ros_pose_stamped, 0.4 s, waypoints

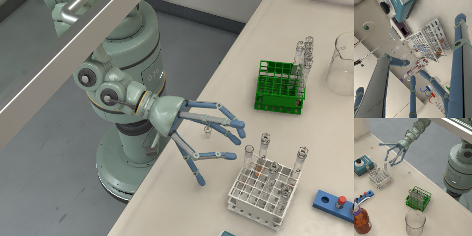R 554 -305 156, 95 12 -29, -12 99 0, 38, tips 0 -25 191, 138 -45 165, 15 21 191, -15 21 191, -138 -45 165. Camera 728 -779 894, -35 52 -78, 88 48 -7
pose: {position: {x: 0.5539, y: -0.3053, z: 0.1563}, orientation: {x: -0.047, y: 0.803, z: 0.037, w: 0.594}}
gripper: {position: 0.0384}
thumb: {thumb_x: 0.0000, thumb_y: -0.0253, thumb_z: 0.1911}
index: {index_x: 0.1384, index_y: -0.0450, index_z: 0.1655}
middle: {middle_x: 0.0149, middle_y: 0.0205, middle_z: 0.1912}
ring: {ring_x: -0.0150, ring_y: 0.0206, ring_z: 0.1912}
little: {little_x: -0.1385, little_y: -0.0450, little_z: 0.1654}

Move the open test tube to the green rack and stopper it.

pose: {position: {x: 0.5795, y: -0.3013, z: 0.1469}, orientation: {x: -0.050, y: 0.803, z: 0.033, w: 0.593}}
gripper: {position: 0.0386}
thumb: {thumb_x: 0.0000, thumb_y: -0.0255, thumb_z: 0.1911}
index: {index_x: 0.1387, index_y: -0.0448, index_z: 0.1658}
middle: {middle_x: 0.0151, middle_y: 0.0207, middle_z: 0.1913}
ring: {ring_x: -0.0152, ring_y: 0.0208, ring_z: 0.1913}
little: {little_x: -0.1388, little_y: -0.0448, little_z: 0.1657}
